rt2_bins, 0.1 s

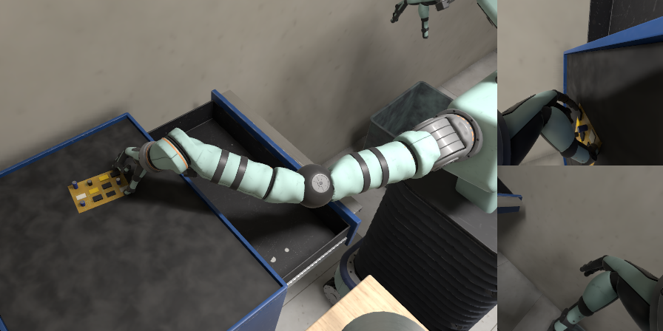R 367 2 1127, -7 0 -100, 100 0 -7, 81, tips 13 -10 103, 18 89 104, 3 90 105. L 492 810 967, 10 62 -78, -99 15 0, 42, tips 10 -3 101, 12 -79 101, 5 -37 57. Camera -149 1050 1824, 45 -45 -77, -64 -76 7

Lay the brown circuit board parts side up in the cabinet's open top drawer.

0 128 128 128 128 128 128 0 128 128 128 128 128 128 128 128 128 128 127 129 128 128 132 168 128 128 128 128 128 128 128 128 128
